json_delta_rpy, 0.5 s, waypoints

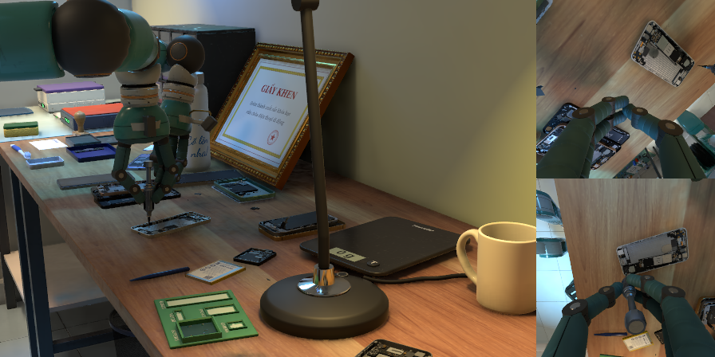R 505 -123 75, 0 -1 -100, 100 5 0, 4, tips 0 -11 145, 12 9 146, -12 12 146. L 581 20 57, -28 -12 -95, -70 -65 29, 0, tips 0 4 144, 12 -4 146, -12 -5 146. Base. Camera 172 -1256 391, 43 87 -25, 90 -45 -2

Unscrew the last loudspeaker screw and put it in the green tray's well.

{"right": {"position": {"x": 2.0, "y": -0.6, "z": 0.2}, "rotation": {"roll": 0.4, "pitch": -0.1, "yaw": -60.2}, "grip": 0.00, "thumb": {"thumb_x": 0.0, "thumb_y": 20.0, "thumb_z": -11.0}, "index": {"index_x": 0.0, "index_y": -13.0, "index_z": -6.0}, "middle": {"middle_x": 0.0, "middle_y": -20.0, "middle_z": -10.0}}, "left": {"position": {"x": -0.1, "y": 0.0, "z": -0.5}, "thumb": {"thumb_x": 0.0, "thumb_y": -1.7, "thumb_z": 0.1}, "index": {"index_x": 0.0, "index_y": 2.0, "index_z": -0.8}, "middle": {"middle_x": 0.0, "middle_y": 0.9, "middle_z": -0.4}}, "base": {"forward": 0.2, "left": 0.0, "turn_left": 0.0}}
